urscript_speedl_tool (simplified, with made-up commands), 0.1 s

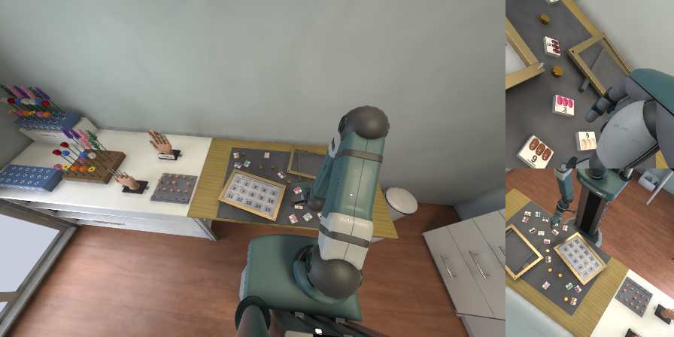R 272 840 380, 9 100 -1, 15 0 99, 33, tips 15 13 125, 15 79 126, 6 43 74. Base. Camera 967, 0 83 56, 100 0 0

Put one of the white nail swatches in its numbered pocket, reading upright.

speedl(in_tool([0.015, -0.007, 0.170, 0.02, 0.05, 0.02]), a=5)
rq_move(203)
set_thumb([0.010, 0.137, -0.010])
set_index([0.020, -0.121, -0.020])
set_middle([0.000, 0.000, -0.019])
set_base([0.000, 0.000, 0.00])
